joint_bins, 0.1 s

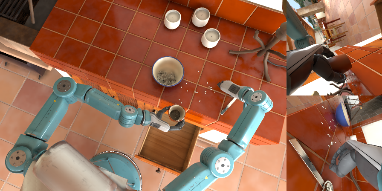R joints 104 38 -70 28 110 -77 -97, 720 -404 889, 36 -9 -93, 25 97 0, 0, tips 18 39 106, 19 53 108, 7 43 71. L joints 97 5 -87 103 33 -37 -22, 504 -218 927, 79 -45 -42, 50 87 0, 61, tips 14 -11 124, 21 -86 125, 4 -88 125. Torso joints 157. Camera 305 -156 1857, 24 10 -97, 37 -93 -1

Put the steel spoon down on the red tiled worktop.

127 126 128 126 128 128 127 1 128 130 128 128 128 128 128 128 128 120 129 125 125 121 132 127 122 128 128 128 128 128 128 128 128 128 128
